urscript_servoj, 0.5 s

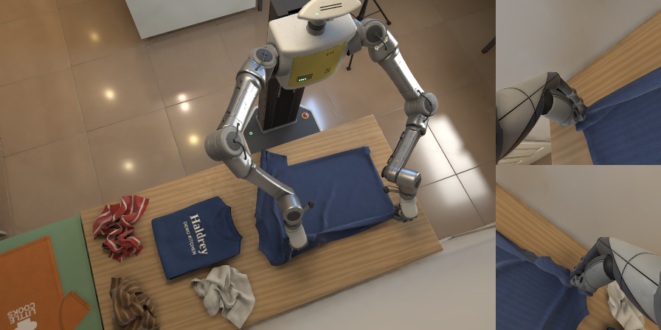R joints 95 62 -121 101 56 -35 83, 720 -294 963, -10 0 -99, 99 -1 -10, 0, tips 17 40 135, 24 54 135, 7 54 136, -11 51 132. L joints 51 36 -57 84 33 -66 57, 765 176 876, -4 0 -100, -100 1 4, 0, tips 17 -41 135, 25 -56 136, 6 -55 137, -11 -52 132. Torso joints 772. Base. Camera 845 -553 2459, -31 11 -94, 34 94 0
servoj([1.6507, 1.0749, -2.1155, 1.7623, 0.9860, -0.6109, 1.4544]) # right
rq_move(255) # right
set_thumb([0.017, 0.040, 0.135]) # right
set_index([0.024, 0.054, 0.135]) # right
set_middle([0.007, 0.054, 0.136]) # right
set_ring([-0.011, 0.051, 0.132]) # right
servoj([0.8858, 0.6254, -0.9899, 1.4598, 0.5683, -1.1604, 0.9972]) # left
rq_move(255) # left
set_thumb([0.017, -0.041, 0.135]) # left
set_index([0.025, -0.056, 0.136]) # left
set_middle([0.006, -0.055, 0.137]) # left
set_ring([-0.011, -0.052, 0.132]) # left
set_torso([0.772])
set_base([0.000, 0.000, 0.0000])

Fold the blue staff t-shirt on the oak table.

servoj([1.6009, 1.1082, -2.1325, 1.8576, 0.8991, -0.6264, 1.5317]) # right
set_thumb([0.019, 0.065, 0.126]) # right
set_index([0.021, 0.040, 0.129]) # right
set_middle([0.006, 0.046, 0.132]) # right
set_ring([-0.011, 0.052, 0.131]) # right
servoj([0.8892, 0.6258, -0.9894, 1.4653, 0.6551, -1.2208, 0.9682]) # left
set_thumb([0.020, -0.065, 0.125]) # left
set_index([0.022, -0.043, 0.130]) # left
set_middle([0.006, -0.045, 0.132]) # left
set_base([0.000, 0.000, -0.0004])
